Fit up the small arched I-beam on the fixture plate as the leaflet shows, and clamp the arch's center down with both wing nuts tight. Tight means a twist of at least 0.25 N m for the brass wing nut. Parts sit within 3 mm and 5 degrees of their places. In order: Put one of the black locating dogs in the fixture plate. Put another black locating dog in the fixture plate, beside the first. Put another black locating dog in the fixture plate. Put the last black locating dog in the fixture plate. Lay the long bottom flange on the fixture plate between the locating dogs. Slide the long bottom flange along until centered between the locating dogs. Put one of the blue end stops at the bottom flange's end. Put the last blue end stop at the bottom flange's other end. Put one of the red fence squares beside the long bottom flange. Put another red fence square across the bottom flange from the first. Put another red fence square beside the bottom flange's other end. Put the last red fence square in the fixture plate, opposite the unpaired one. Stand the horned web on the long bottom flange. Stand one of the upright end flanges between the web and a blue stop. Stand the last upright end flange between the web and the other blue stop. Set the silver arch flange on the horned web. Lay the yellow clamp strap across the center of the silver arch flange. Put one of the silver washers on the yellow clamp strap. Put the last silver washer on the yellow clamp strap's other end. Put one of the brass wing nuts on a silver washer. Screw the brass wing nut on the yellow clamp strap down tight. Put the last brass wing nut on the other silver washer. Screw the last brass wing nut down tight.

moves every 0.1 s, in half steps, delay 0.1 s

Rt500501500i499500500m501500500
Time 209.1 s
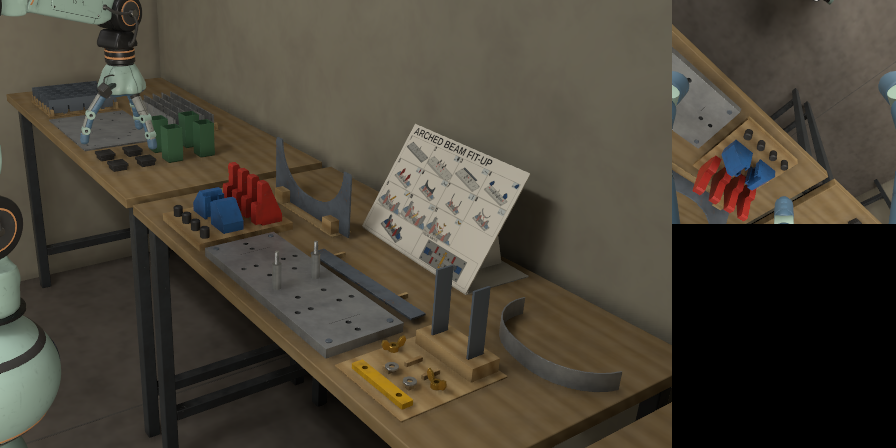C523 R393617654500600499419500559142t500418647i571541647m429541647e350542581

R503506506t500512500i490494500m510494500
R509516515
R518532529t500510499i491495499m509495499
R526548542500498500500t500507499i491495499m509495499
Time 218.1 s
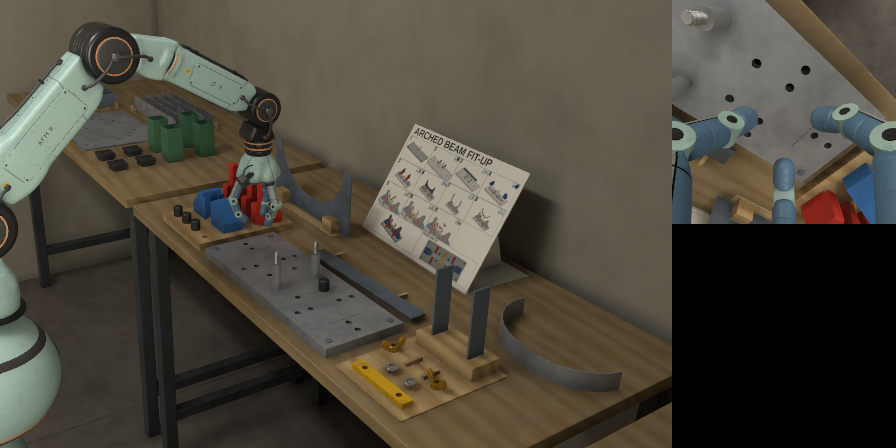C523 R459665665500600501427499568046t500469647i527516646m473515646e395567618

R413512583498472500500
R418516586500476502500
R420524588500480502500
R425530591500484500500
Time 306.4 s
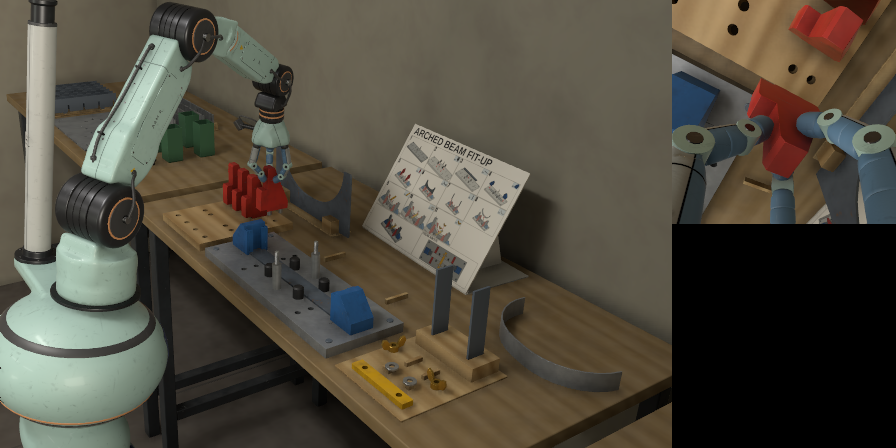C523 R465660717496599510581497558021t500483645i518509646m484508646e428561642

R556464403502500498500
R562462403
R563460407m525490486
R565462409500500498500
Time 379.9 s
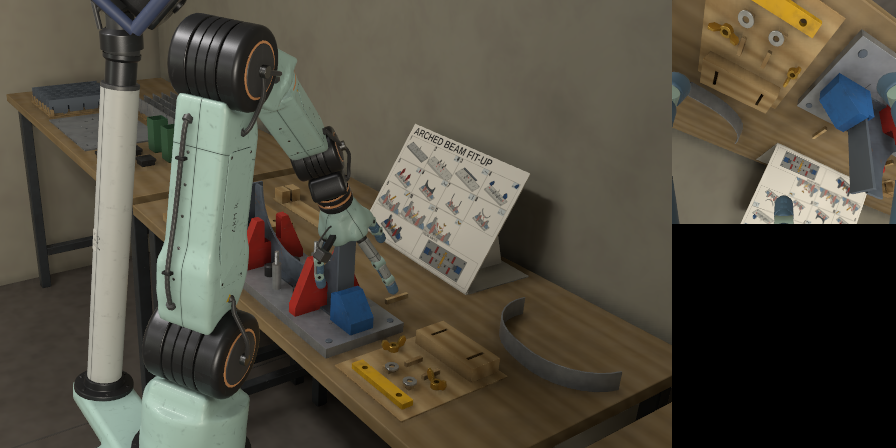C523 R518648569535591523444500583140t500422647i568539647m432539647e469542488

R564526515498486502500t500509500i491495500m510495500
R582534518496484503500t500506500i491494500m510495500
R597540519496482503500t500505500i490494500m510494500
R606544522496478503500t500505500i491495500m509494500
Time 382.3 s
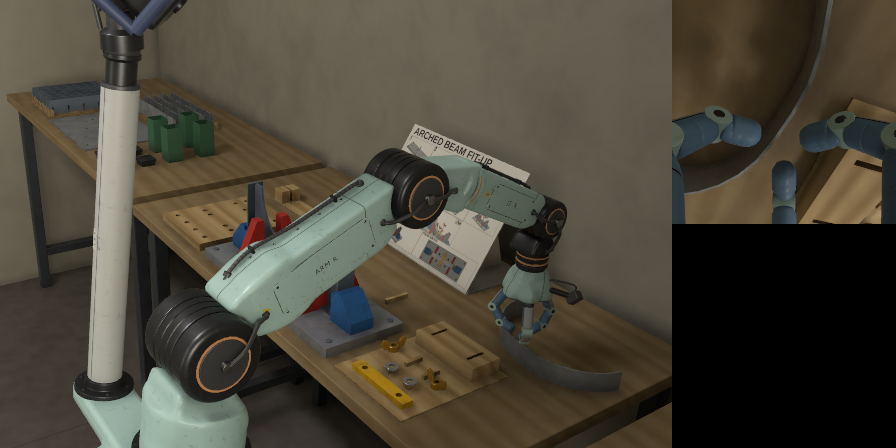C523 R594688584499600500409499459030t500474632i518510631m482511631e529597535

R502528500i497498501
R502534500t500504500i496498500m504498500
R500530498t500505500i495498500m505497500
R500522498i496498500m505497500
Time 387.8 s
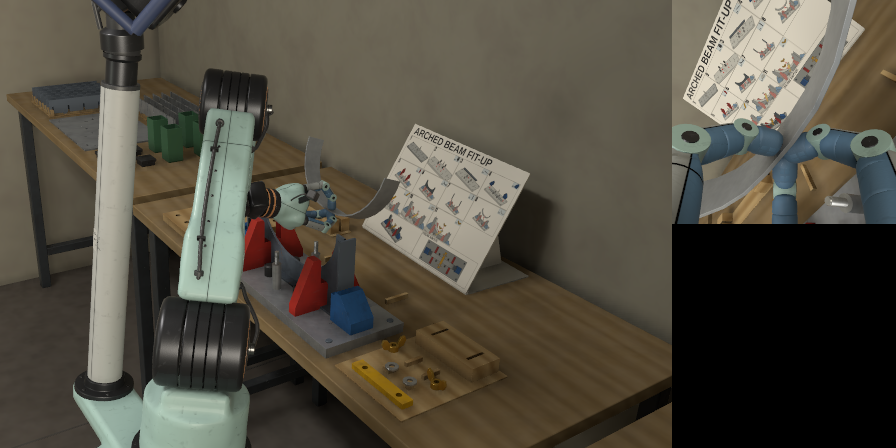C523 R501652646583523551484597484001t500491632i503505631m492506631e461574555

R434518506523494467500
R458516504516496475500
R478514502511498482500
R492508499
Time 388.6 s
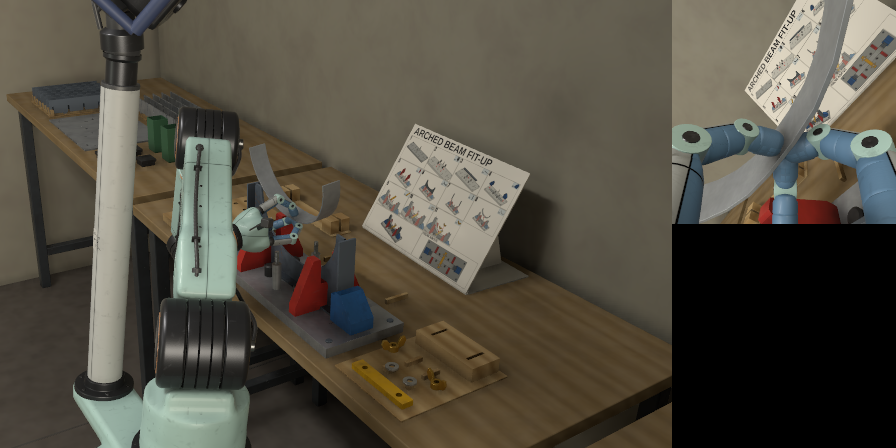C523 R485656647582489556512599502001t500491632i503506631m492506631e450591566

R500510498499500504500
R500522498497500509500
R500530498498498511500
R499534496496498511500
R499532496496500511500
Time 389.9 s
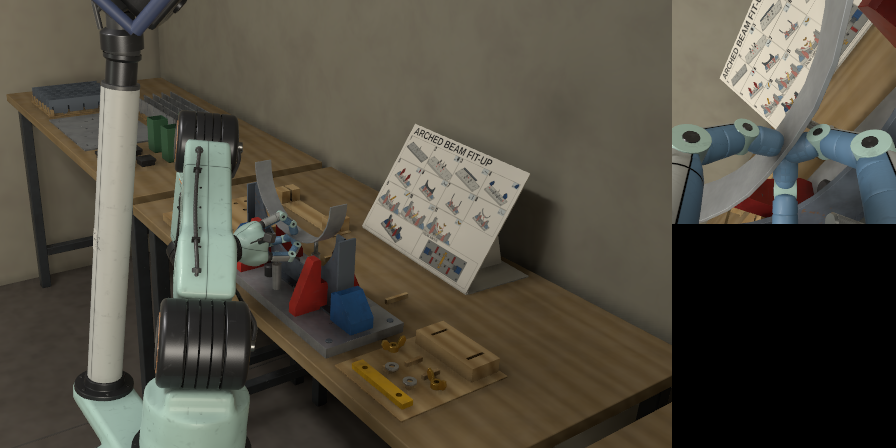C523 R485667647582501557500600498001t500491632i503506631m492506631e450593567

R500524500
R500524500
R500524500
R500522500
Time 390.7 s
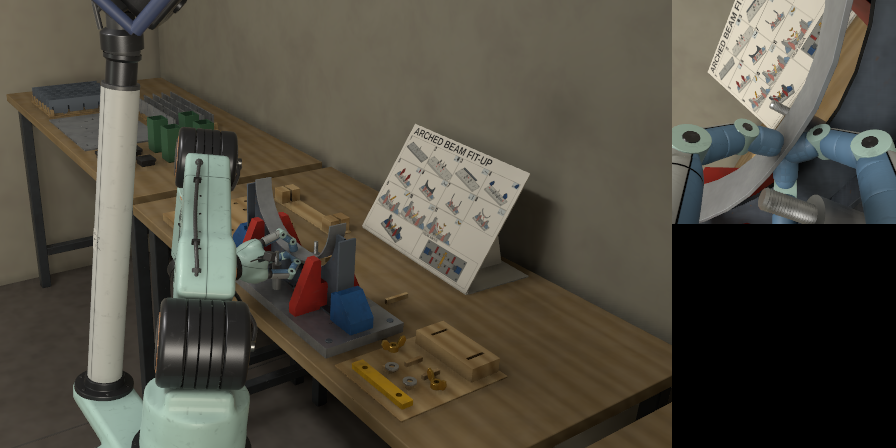C523 R485677647582502557499600498001t500491632i503506631m492506631e449601571

R500514500495498507500
R500514500495498507500
R502512500495500507500
R502506500
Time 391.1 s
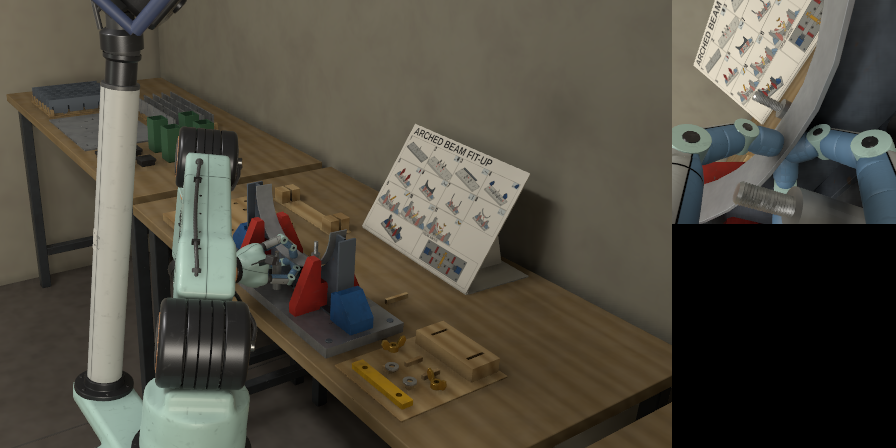C523 R484681647581508558494600494001t500491632i503506631m492506631e449601571

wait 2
R500502500t500510493i488491489m512492490
Rt500501500i499500500m501500500
Rt500498500i502501500m498501500
Rt500496500i504502500m496502500
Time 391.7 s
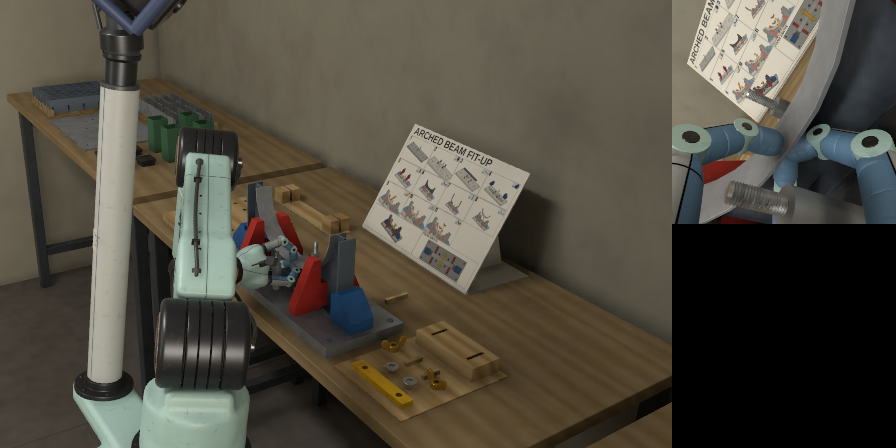C523 R485682647581510557493600493002t500491633i503506632m492506632e449601571

Rt500491500i510505500m493504500
Rt500490500i510503500m495502501
Rt500495500m496501501
Ri506500501
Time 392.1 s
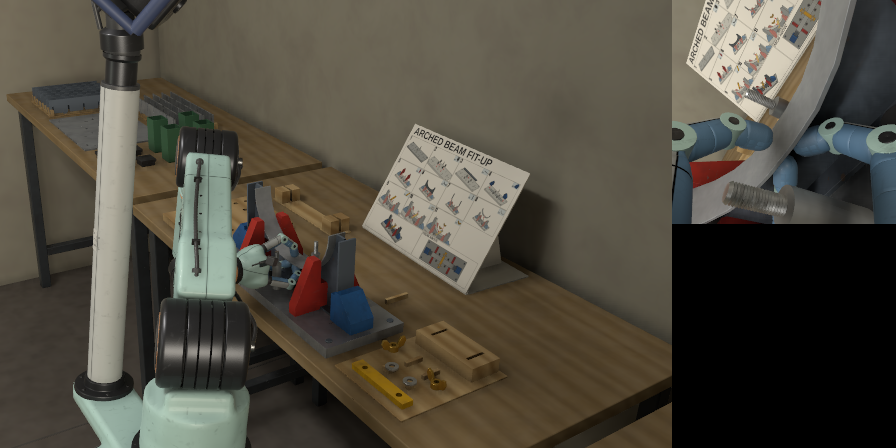C523 R485682647581510557493599493018t500481633i512509632m486509632e449601571

Ri505500501
hold
R498500498i503501501
R491500494
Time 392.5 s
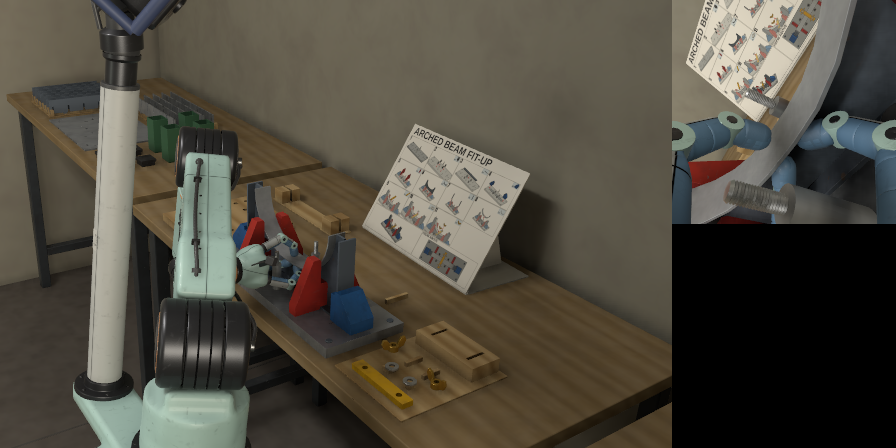C523 R484682647582510557492599493021t500481633i517508632m485509632e449601571

R484500489
R481500487i499500500
R484500489
R488498492498500502500
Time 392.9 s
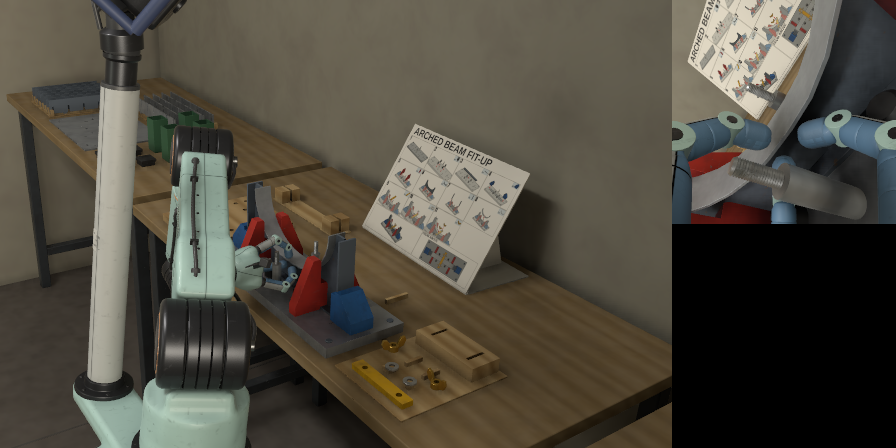C523 R481682645581510557493599493021t500481633i518509633m485509632e447600570

R493496495497500505500i499500500
R495490497497500505500
R496480501495500507500
R498468502492500512500
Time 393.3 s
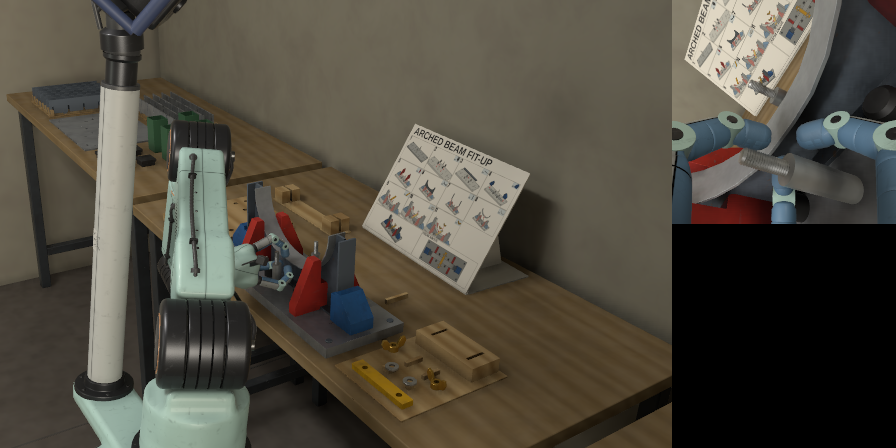C523 R479680644581514557489599491021t500481633i516509633m485509632e446597569

R498456500490500514500
R495444497490500514500
R493446495490500514500
R493458495492500512500
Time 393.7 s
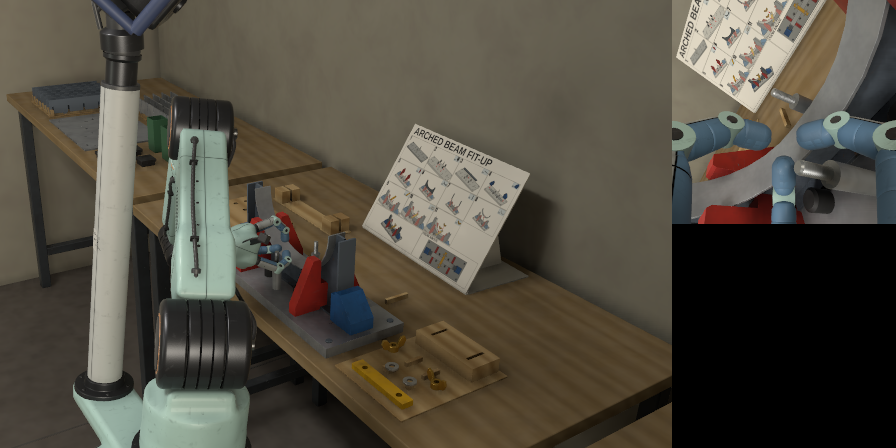C523 R479671643579526556480597484021t500481633i516509633m485509632e448586563

R496476499
R498490500498502502500
hold
hold
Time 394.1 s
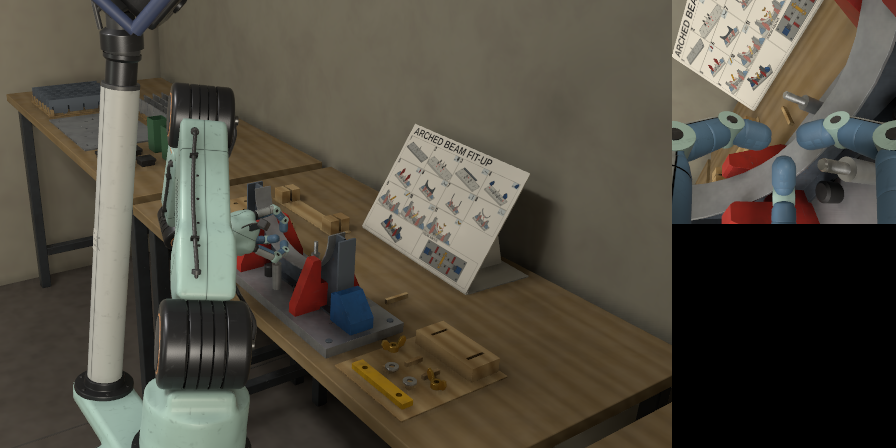C523 R478666643578531554475595481021t500481633i516509633m485509632e449579559

R508490497495500505500t500494500i505503500m494503501
R514480489490500514500t500486501i511507499m488507500
R525466479484500523500i511506500
R535456469477500531500
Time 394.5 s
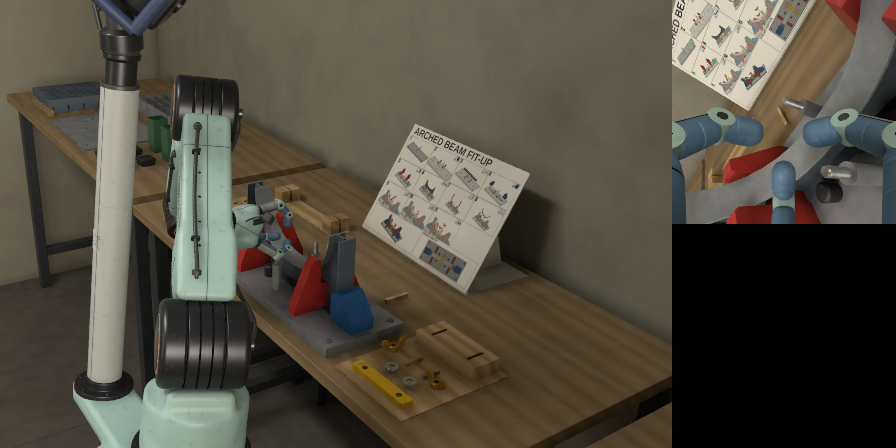C523 R480664641576539553469592477037t500472633i523513632m477513633e451576556

R549444455471500540500t500498499i503502500
R554438439470500546500
R555438423470502546500
R553446409471502542500
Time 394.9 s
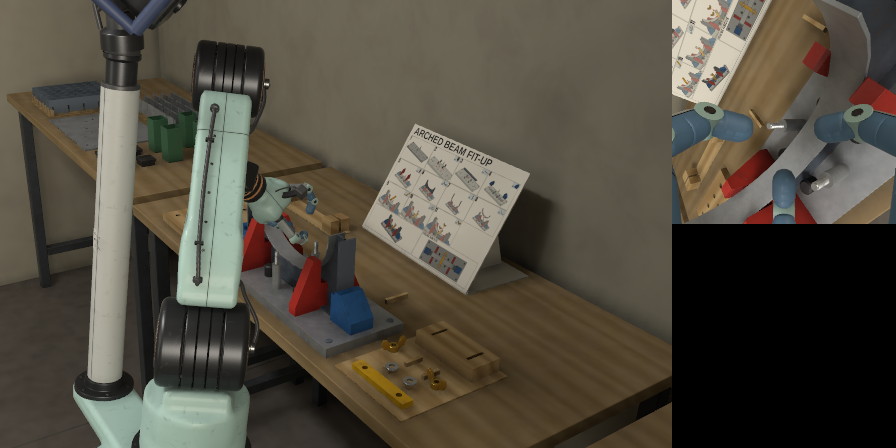C523 R489654632562565543447576461047t500468633i527516633m473516632e463559538

R545466400474500535500
R540490395479500530500
R544512393482502524500
R550528393485502517500
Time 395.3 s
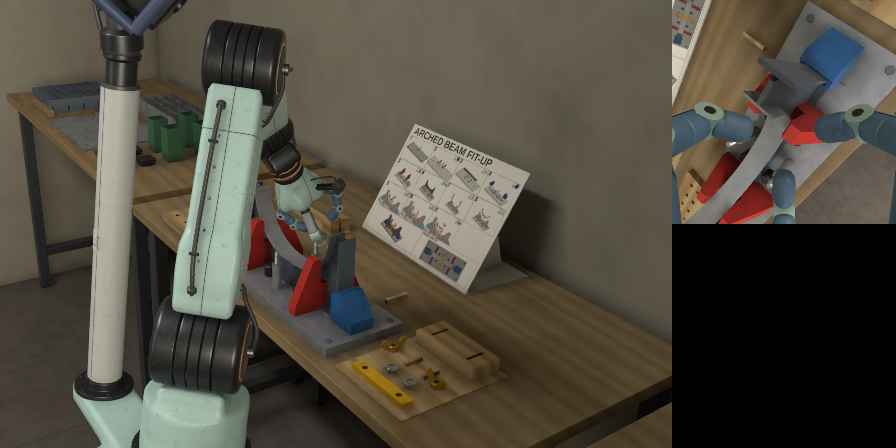C523 R498648610541586529430550450048t500468633i528516632m473516632e471549518

R553538399488502512500
R553542401490502512500
R556548403490500512500
R554554407490500512500
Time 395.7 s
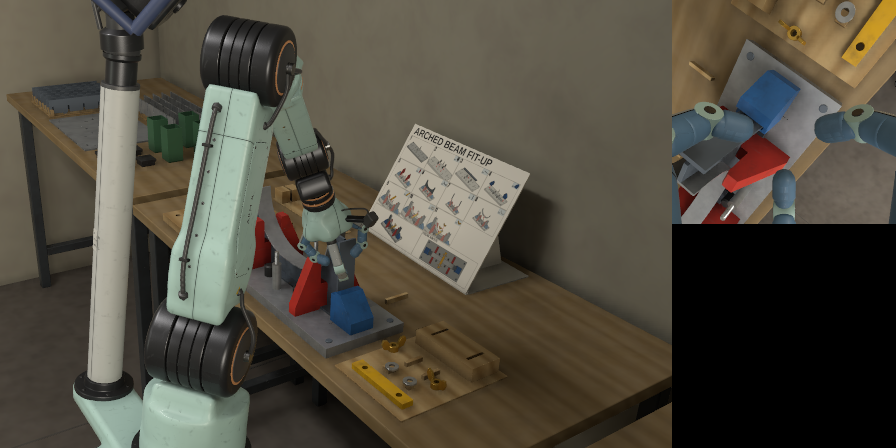C523 R510657584529593521424536446048t500468633i528516632m473516632e474545506

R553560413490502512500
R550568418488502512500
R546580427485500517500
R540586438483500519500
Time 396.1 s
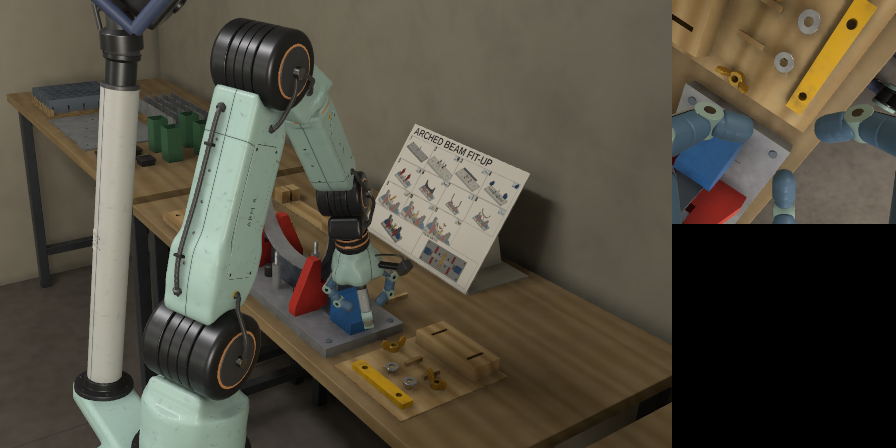C523 R520671565519597514420523444048t500468633i528516632m473516632e478546505

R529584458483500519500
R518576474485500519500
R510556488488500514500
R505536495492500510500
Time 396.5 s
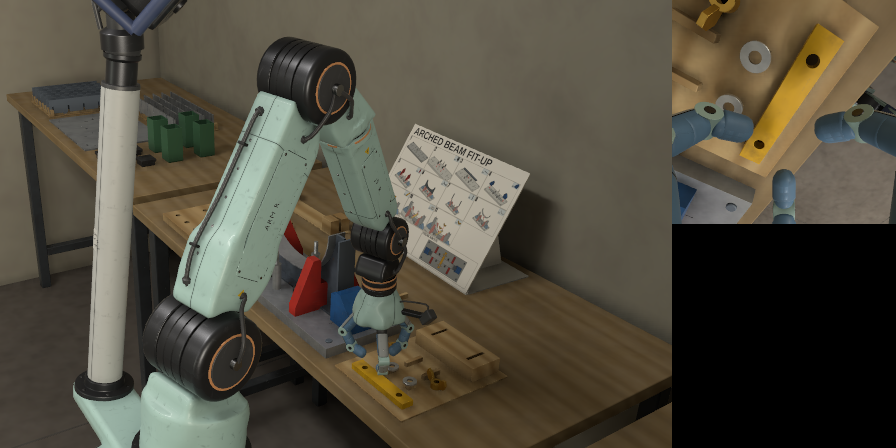C523 R525689557503600503418504443048t500468633i528516632m473516632e492553517

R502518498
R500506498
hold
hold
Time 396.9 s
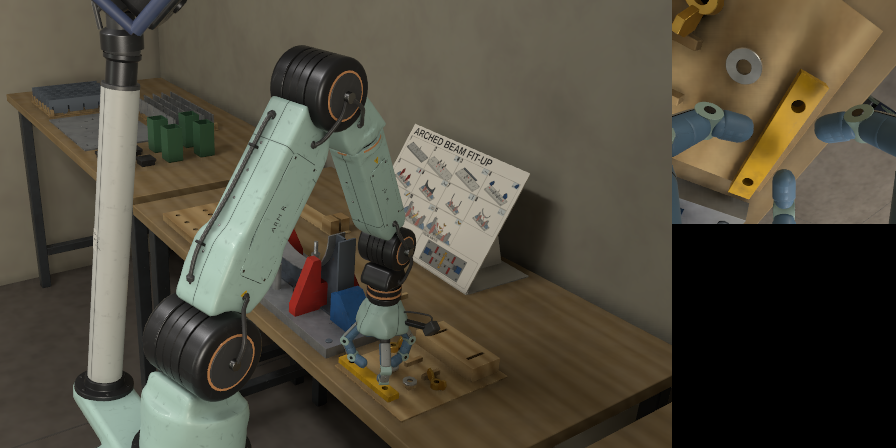C523 R526692556500600500418500442048t500468633i528516632m473516632e496557520

R499500504500510500500
R497500507500524500500
R497500507500542500500
R497498507500558500500
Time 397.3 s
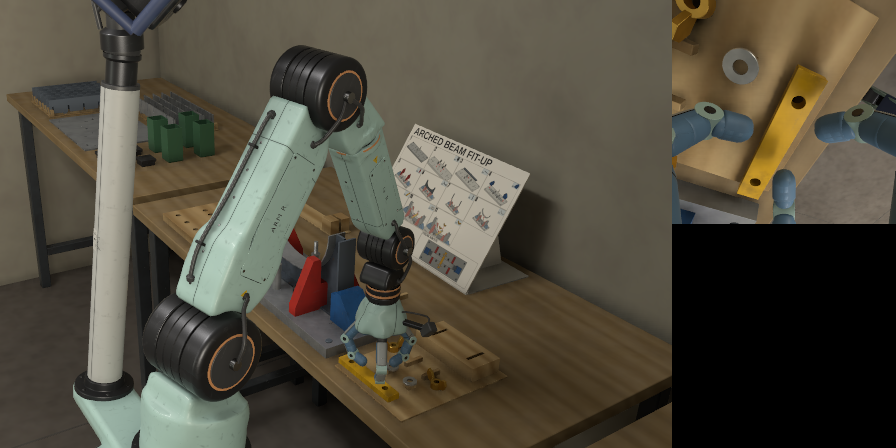C523 R525692557500600500412500453048t500468633i528516632m473516632e496557521

R497498507500570500500
R497500505500576500500
R498502502500580500500
R500500502502580500500
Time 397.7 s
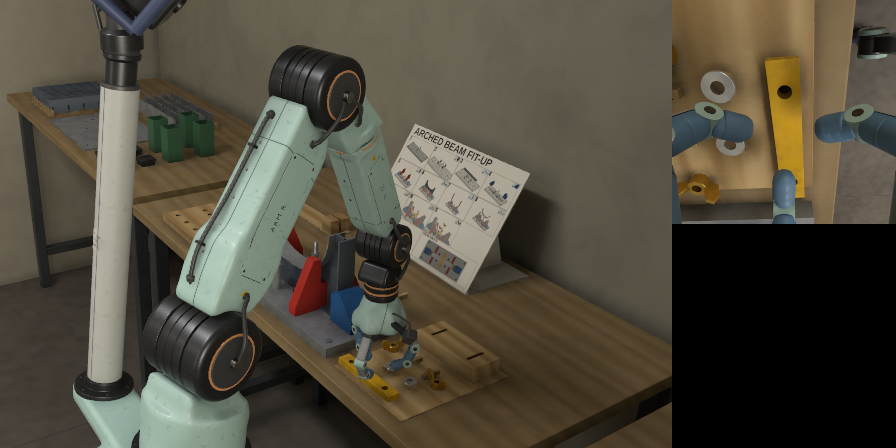C523 R525692558501600499400501506048t500468633i528516632m473516632e495557521

R500500502502580502500
R498500502500582502500
R498500502500582500500
R498500502500582500500
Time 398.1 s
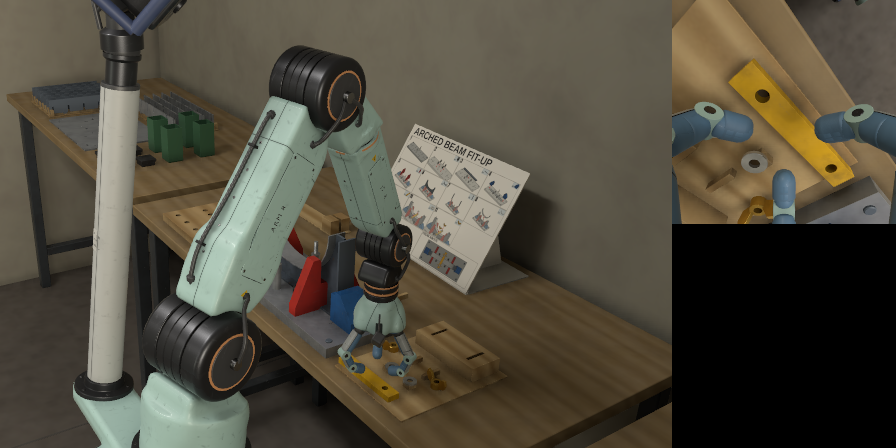C523 R525692559500600500422501562048t500468633i528516632m473516632e495557522

R498500502500580500500
R498500502500580500500
R499500504500580502500
R497498507500580502500
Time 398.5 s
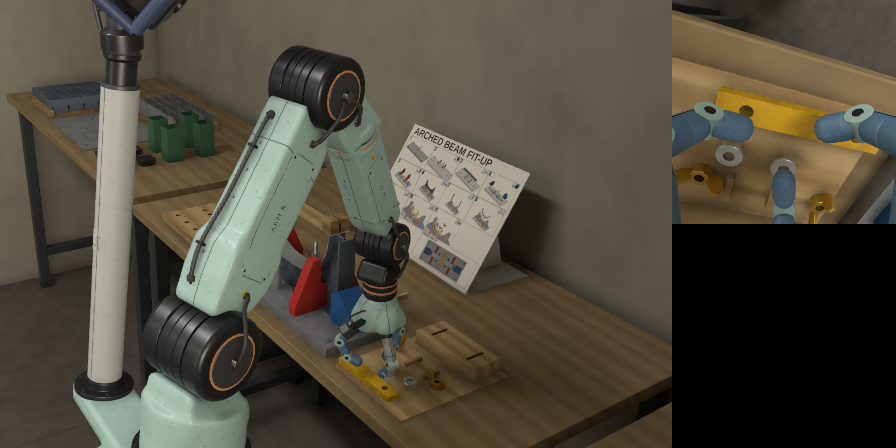C523 R524692559501600499464501593048t500468633i528516632m473516632e495557522

R496498509500580500500
R494496511500580500500
R489494518500580500500
R486494525500578500500
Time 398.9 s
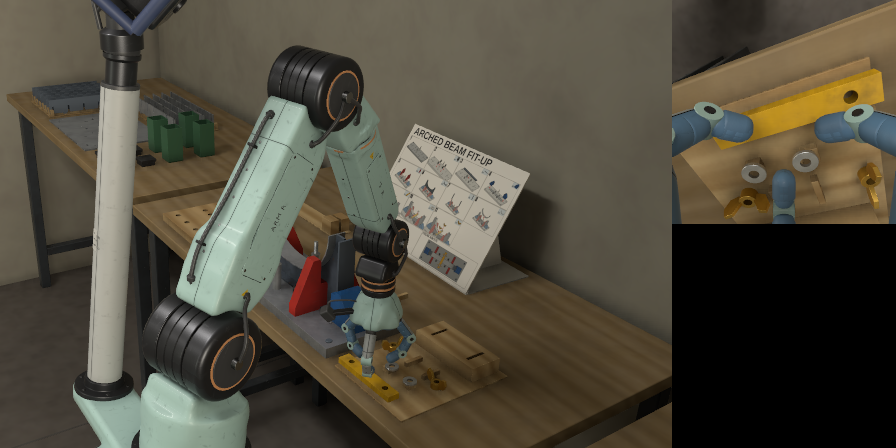C523 R523691562500600499532501595048t500468633i528516632m473516632e495557523

R486498525500574502500
R489504520500564502500
R494506511502548500500
R499506504502532500500
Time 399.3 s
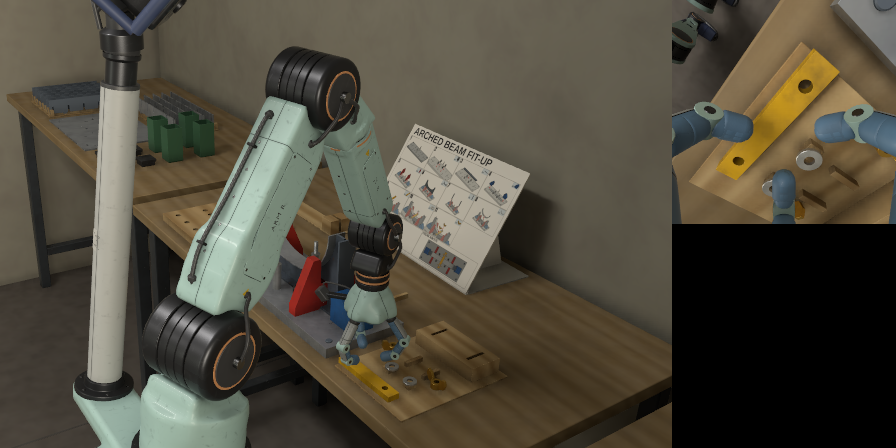C523 R521691566499600498574502567048t500468633i528516632m473516632e494558525

hold
R500502500500504500500
hold
hold
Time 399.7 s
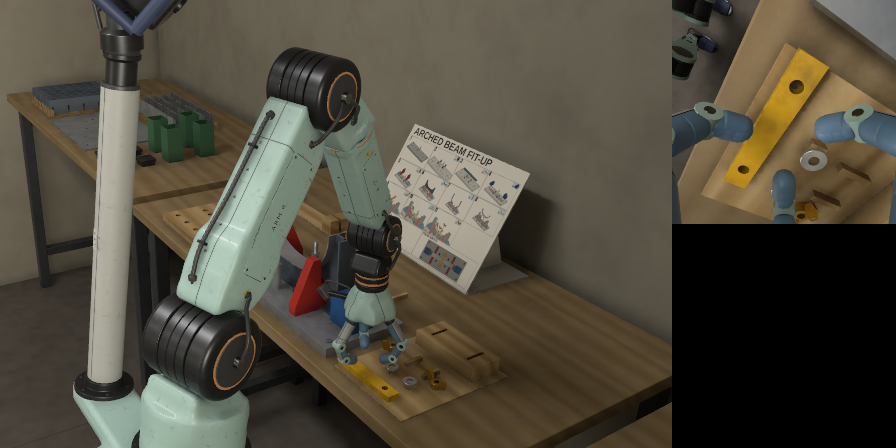C523 R521692567499600499581501559048t500468633i528516632m473516632e494558525

R500508500
R500518500
R500528500
R500534500
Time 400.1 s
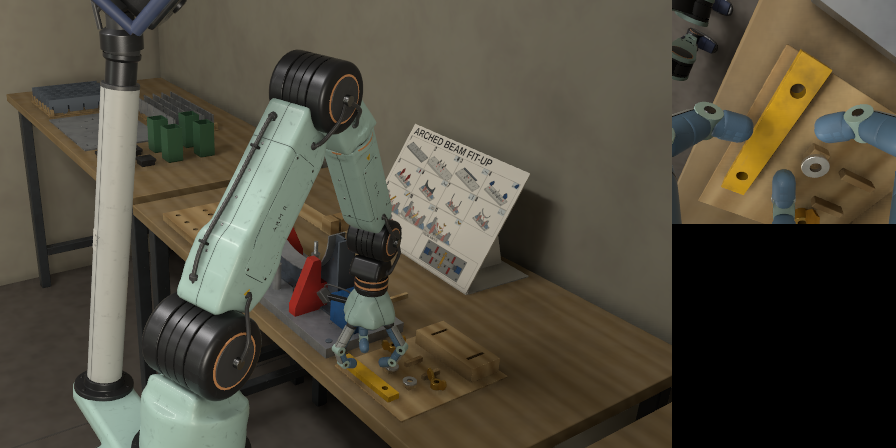C523 R520694567499600499581501559048t500468633i528516632m473516632e495559527

R500530498500500502500
R500522500
R500512500
hold
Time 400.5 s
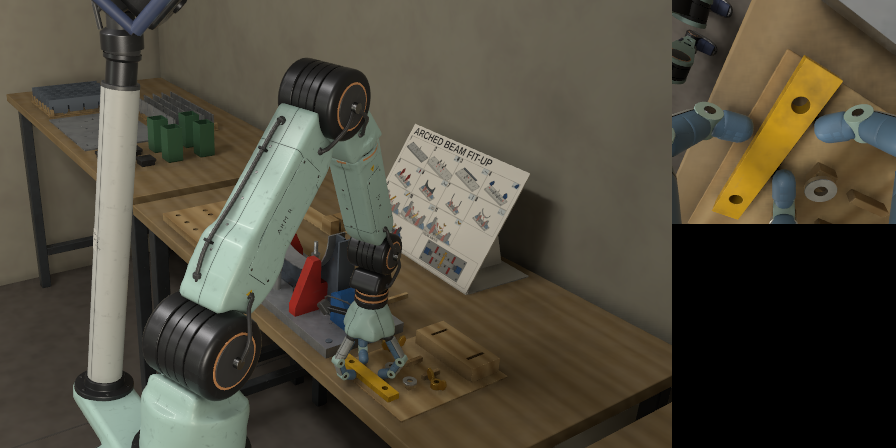C523 R520701567498600499581502559048t500468633i528516632m473516632e498563530

hold
hold
Rt500505500i496497500m504498500
hold
Ri496498500m504498500
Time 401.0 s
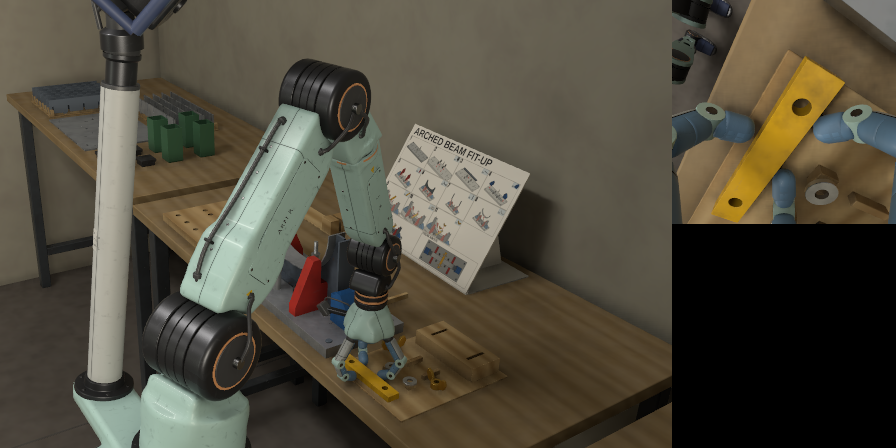C523 R520701567499600499581502559044t500470633i526515632m474515632e498563531

Rt500506500i496498500m504498500
Ri496498500m504498500
Rt500500499i496498500m504498500
Rt500498499i496497500m499500500
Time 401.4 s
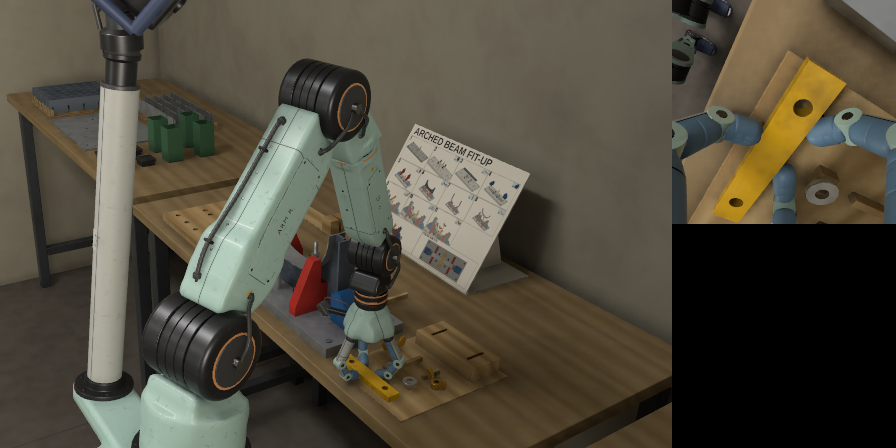C523 R520701567499600499581502559034t500475633i522513633m479513632e498563531

Ri496497500
Ri496497500
Ri495497499
Ri495496499
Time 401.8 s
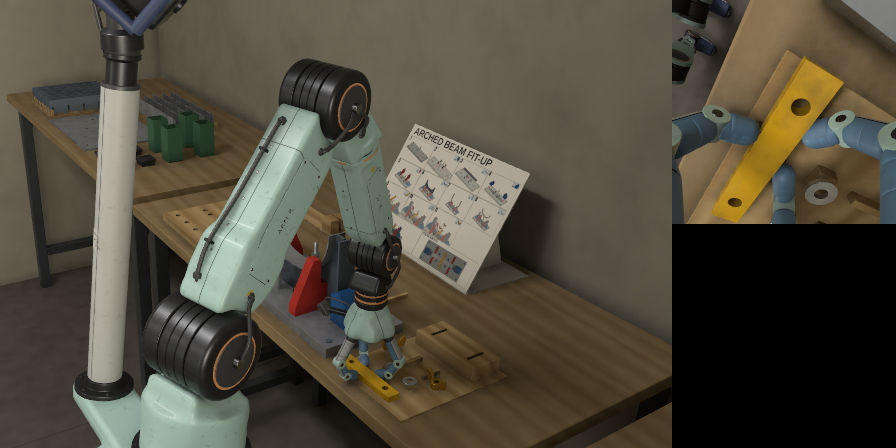C523 R520701567499600499581502559034t500472632i518511633m477513632e498563531

Rt500505498i495496496m505497497
Rt500514494i486491489m516491490
Rt500521488i479486480m523486482
R500494500t500522487i479484480m521487484
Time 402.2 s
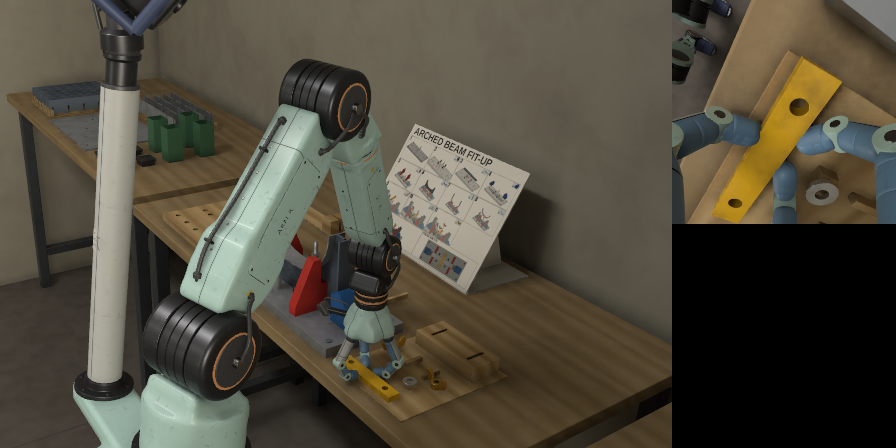C523 R520701567499600499581502559024t500474632i511511630m485511629e498563531

R500486500t500524485i485483484m514486488
R500476500t500525484i489483488m510486492
R500466500t500525483i490482488
R500464500t500524483i490481487m509485489
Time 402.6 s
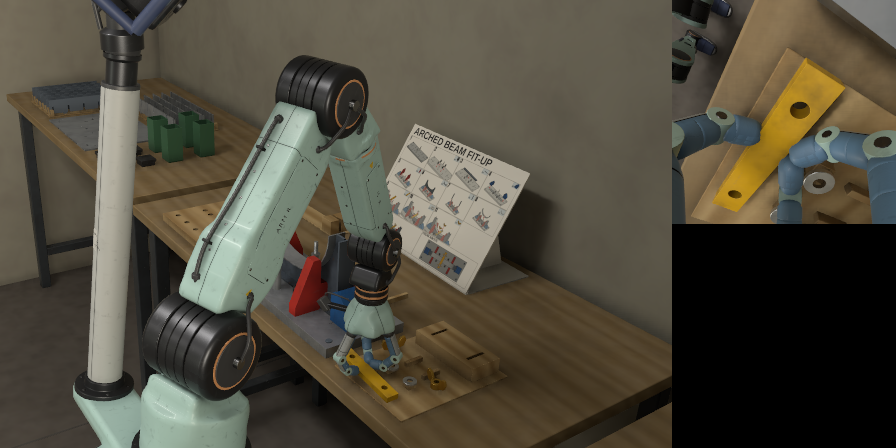C523 R520697567499600499581502559018t500475634i505511629m492511628e497562529

R500470500
R500480500
R500490500t500524482i492480486m509484488
hold
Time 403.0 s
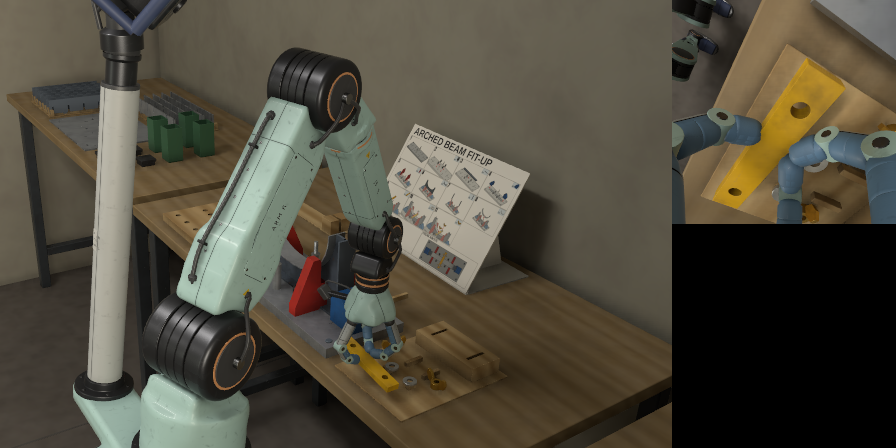C523 R520692567499600499581501559017t500475634i504511629m492511629e494559525

hold
R489494508t500524481i493479487m507484489
R477490516500496500500
R461484529500490498500
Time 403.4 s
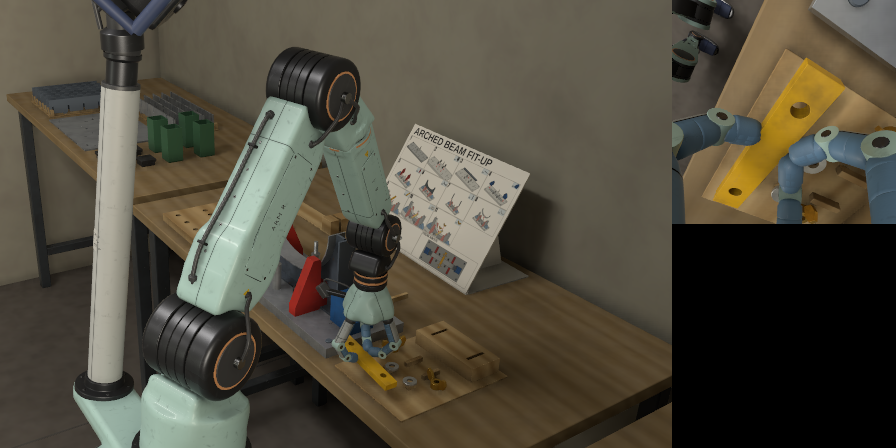C523 R519691568499600499581502559017t500475634i505510629m492510629e494558525

R448476540498484498500t500524481i495479488m506483489
R436466552498472498500
R429456560500462498500
R424448563500462498500t500525480i496478489m505483490
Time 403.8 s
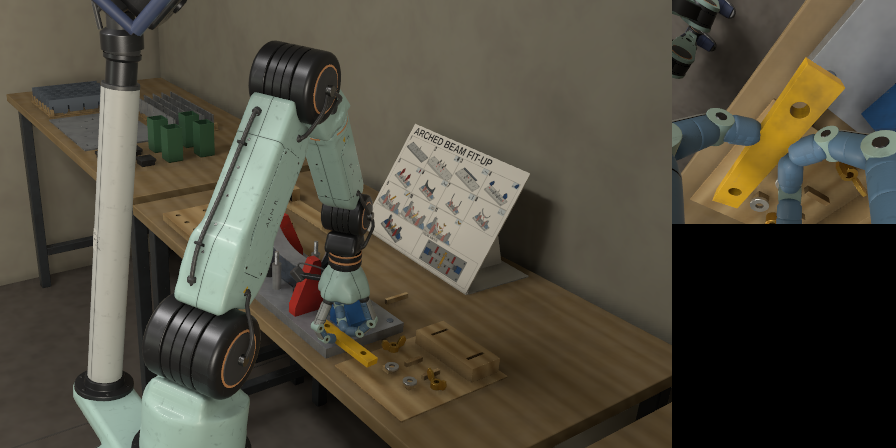C523 R507686577501600498570501572017t500474633i505510629m492510629e488557527

R422444561498468500500
R422442561498474500500i497477490m504483491
R424442561500480500500
R426444562500484500500
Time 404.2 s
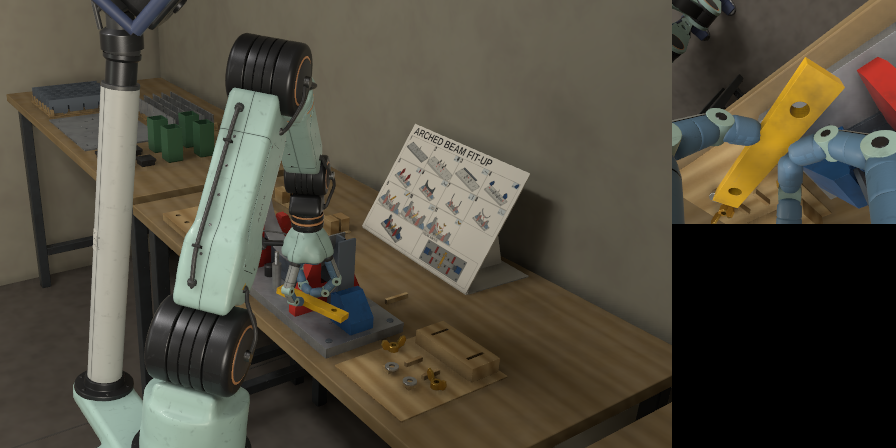C523 R490673591502600498552501586017t500474633i505510630m492510629e479554528

R429446568500482500500t500525479i498478489m503482490
R433450577500476500500
R440454586500472500500
R458466593500462498500i498479490m502481490
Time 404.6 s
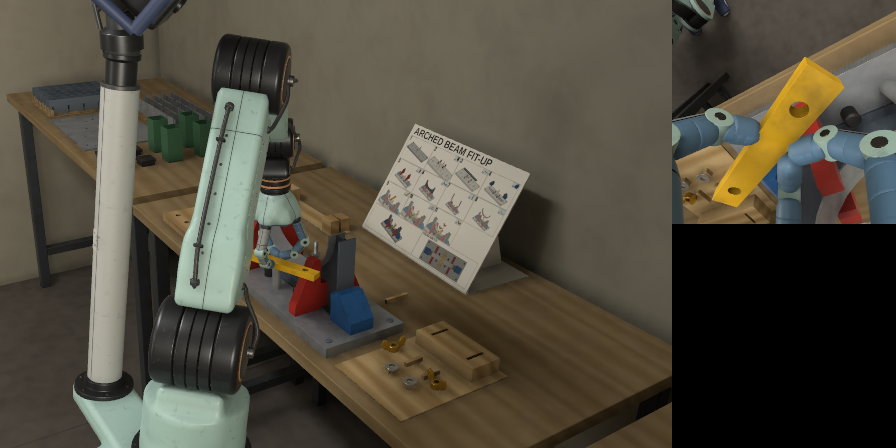C523 R475662607503600498537501593017t500474633i505509630m492510629e472556532

R477480600502450498500
R499498606501438496500
R517514605503430495500
R529528592503430495500
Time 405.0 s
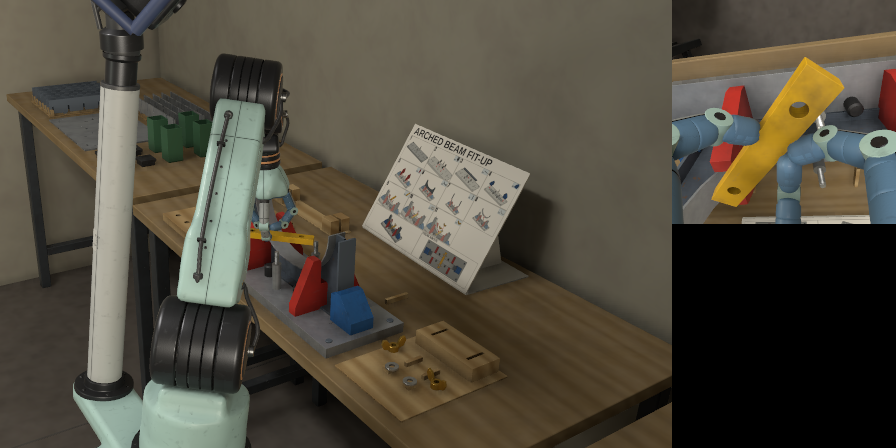C523 R472659629506600500497501600017t500474633i504509630m492509629e469565546

R534536575503434495500
R532540555506442497500
R525538536506454497500
R514530520504468497500
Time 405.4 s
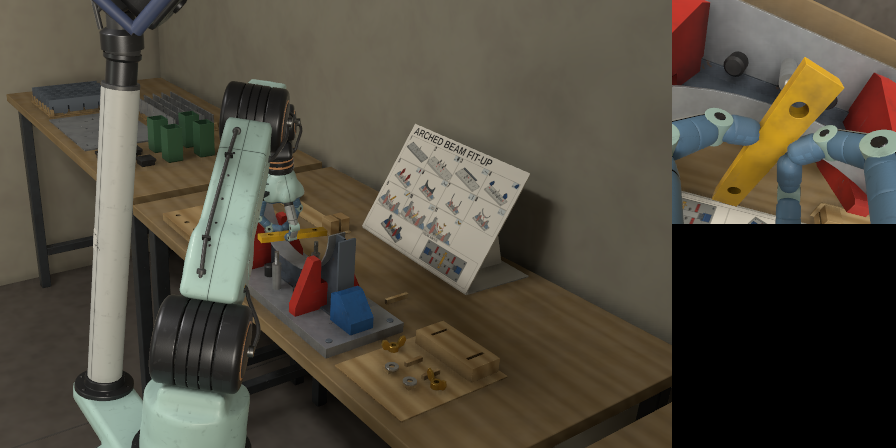C523 R478666643507600504456500590017t500474633i504509630m492509629e470578558

R507522507502478498500
R504510501
R502502500502498500500t500526478i499479491m502481491
hold
